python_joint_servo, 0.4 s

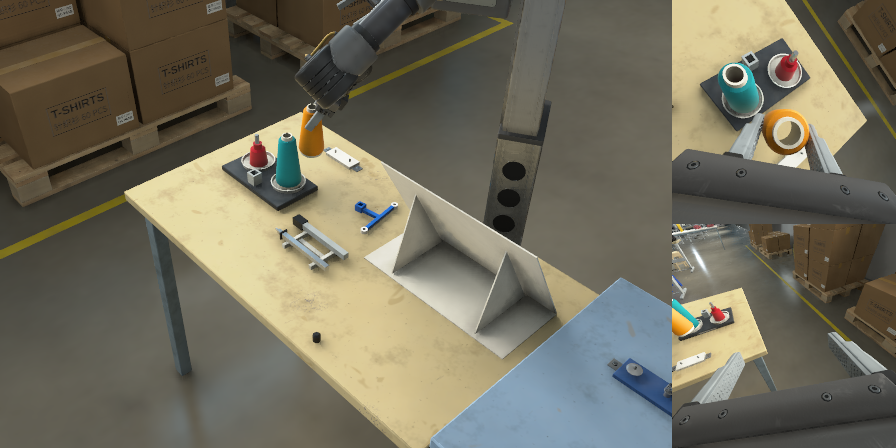R joints 6 61 -51 111 4 -5 -141, 463 -278 251, 69 58 -42, 67 -73 10, 110. L joints 44 44 -94 120 -32 -72 -43, 410 218 182, 53 -2 -85, 18 -97 13, 52. Torso joints 939. Camera -158 1782 1211, 23 -73 -64, -95 -31 1
right.servo_j([0.099, 1.068, -0.893, 1.932, 0.062, -0.084, -2.460])
right.gripper.move(0.110)
left.servo_j([0.775, 0.769, -1.644, 2.098, -0.560, -1.254, -0.747])
left.gripper.move(0.052)
torso.move(0.939)

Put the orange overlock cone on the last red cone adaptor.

right.servo_j([0.099, 1.068, -0.894, 1.931, 0.062, -0.082, -2.460])
left.servo_j([1.031, 0.767, -1.583, 2.003, -0.849, -0.908, -0.730])
left.gripper.move(0.038)
